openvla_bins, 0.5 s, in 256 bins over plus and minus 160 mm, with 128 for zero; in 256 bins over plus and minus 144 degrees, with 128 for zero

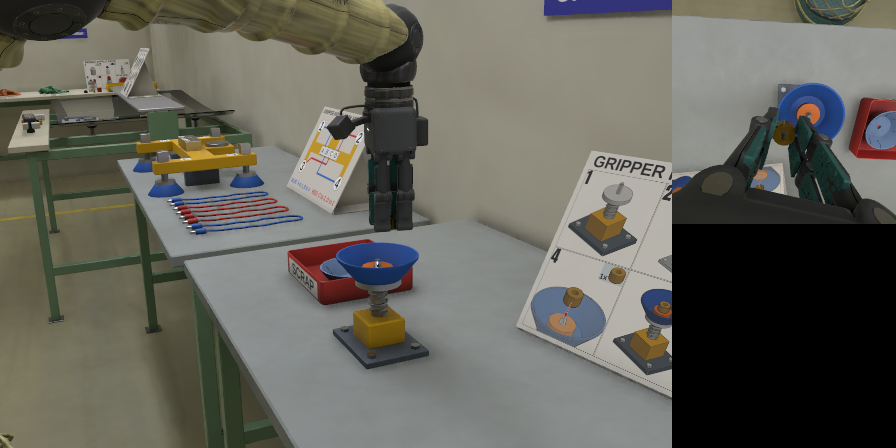R 74 -13 940, 3 96 27, -14 -27 95, 25. Camera 458, -3 -96 -27

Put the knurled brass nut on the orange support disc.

116 133 159 128 124 127 47
